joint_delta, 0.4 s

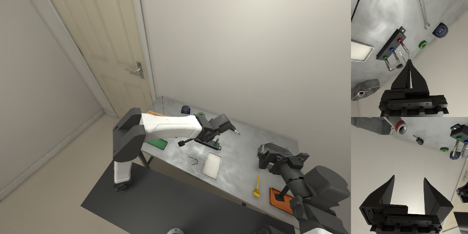R joints -6 -47 156 -2 74 -9, 356 -292 202, 94 17 -29, -20 98 -8, 75. L joints 51 20 93 36 120 -3, 404 18 154, 67 -3 -74, 54 70 46, 1. Camera 27 26 703, 61 22 -76, 34 -94 0

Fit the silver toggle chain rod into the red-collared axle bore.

L489447632231575674499
